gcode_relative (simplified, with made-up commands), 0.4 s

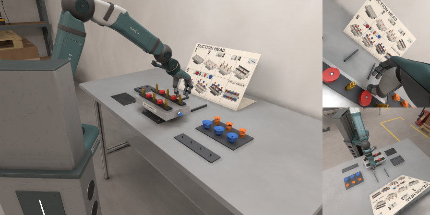R 372 -435 103, 0 0 -100, 56 -83 0, 27, tips 17 28 124, 24 69 125, 6 70 125. Base. Camera -639 -385 511, 90 4 -43, 4 -100 -1

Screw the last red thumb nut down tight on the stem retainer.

G91 G1 X-18.3 Y2.5 Z-0.7 A0.0 B-0.1 C-1.6 S33.1
M100 (thumb) -0.4 -2.8 0.2
